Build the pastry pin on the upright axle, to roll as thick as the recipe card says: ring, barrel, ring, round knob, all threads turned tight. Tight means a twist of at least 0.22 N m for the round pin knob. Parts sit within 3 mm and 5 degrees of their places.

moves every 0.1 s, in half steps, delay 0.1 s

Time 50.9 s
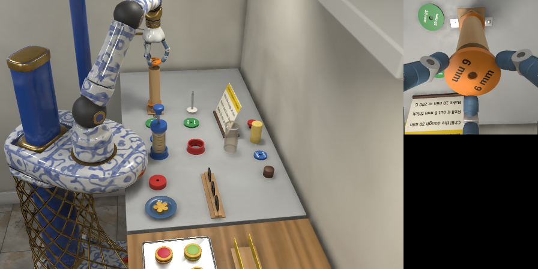C535 R460723698500600500539500592055t500467647i532519646m468519647e447644619

R498498498
hold
R498504500
R500508500
R500510498
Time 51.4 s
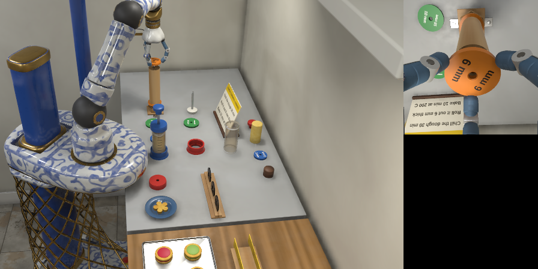C535 R460723698500600500539500592055t500467647i532519646m468519647e447644619

R498508498
R498508500
R500510500
R500510500
R500508498
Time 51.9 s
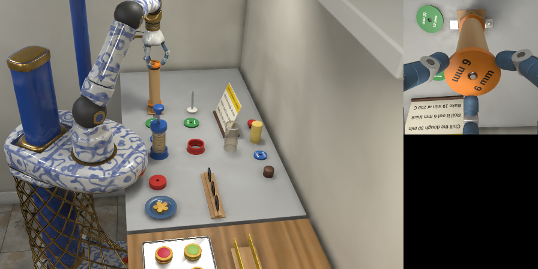C535 R460726698500600500539500592055t500467647i532519646m468519647e448645620

R500508498
R500508500
R500508500
R500508500t500504499i494498499m506496498
R500508500
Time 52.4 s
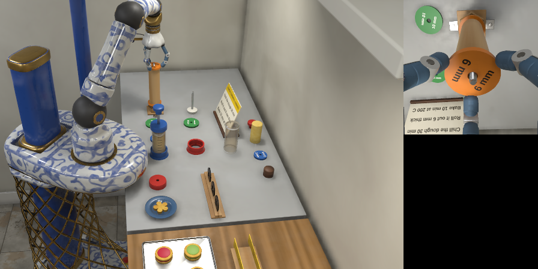C535 R460729698500600500539500592055t500467647i531519646m468519647e448645620

R500508500
hold
R500498500
hold
hold
